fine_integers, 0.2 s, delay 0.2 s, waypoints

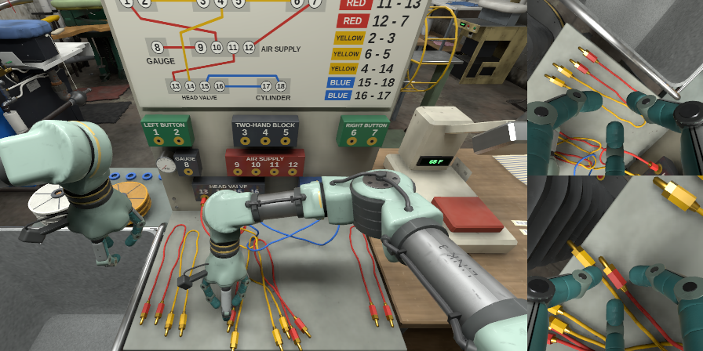R 361 86 934, -35 3 -94, 93 16 -34, 31, tips 0 -23 147, 20 12 147, -21 12 147. L 403 288 1099, 5 13 -99, 34 93 14, 27, tips 0 21 147, 19 -11 146, -19 -11 147. Base. Head 0 40. Camera 111 2 1531, 76 0 -65, 0 -100 0
36076,8597,93351,-18377,-21531,2975,3113,0,-2259,14693,2038,1197,14691,-2123,1215,14651,40335,28815,109922,5359,30600,2132,2723,0,2099,14678,1894,-1123,14634,-1887,-1101,14654,0,0,0,18,7030

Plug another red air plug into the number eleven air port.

38336,8054,93182,-18734,-21600,4006,2635,0,-2189,14672,1882,1022,14678,-1906,1050,14638,40387,28870,109927,5353,30603,2122,2827,0,2100,14682,1909,-1171,14652,-1880,-1095,14658,0,5,3,76,7021
